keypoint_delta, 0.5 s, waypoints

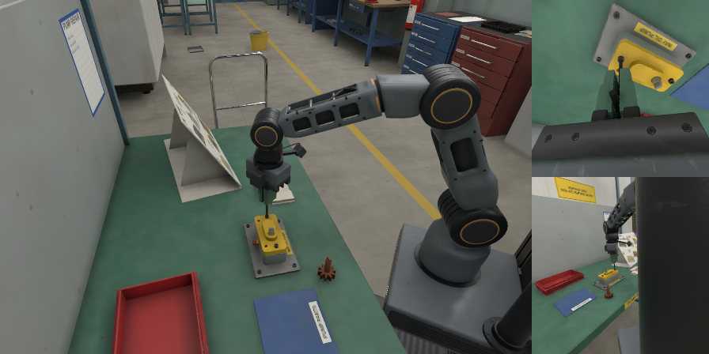R 2 504 612, -1 100 1, 75 1 -66, 4. Base. Camera 633, 0 59 81, 100 1 0

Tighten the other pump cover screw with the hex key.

R496500501500500474499500523 B500500500
